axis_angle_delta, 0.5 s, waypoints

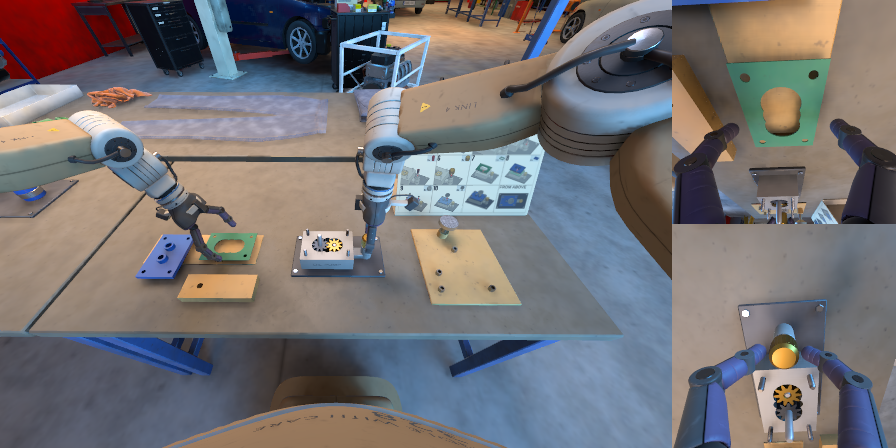R 450 -78 78, 0 0 -100, -99 11 0, 37, tips 0 -27 146, 0 26 146. L 473 299 44, 0 -35 -94, 100 0 0, 98, tips 0 58 146, 0 -57 147. Base. Head 0 48. Camera 108 2 516, 67 0 -75, 0 -100 0

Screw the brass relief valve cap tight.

right position: 0.0 0.0 0.0; rotation: 0.00 0.00 1.00 63.7; gripper: 3.7; thumb: 0.0 0.1 0.0; index: 0.0 0.0 0.0
left position: 0.0 0.0 0.0; gripper: 9.9; thumb: 0.0 0.0 0.0; index: 0.0 0.0 0.0
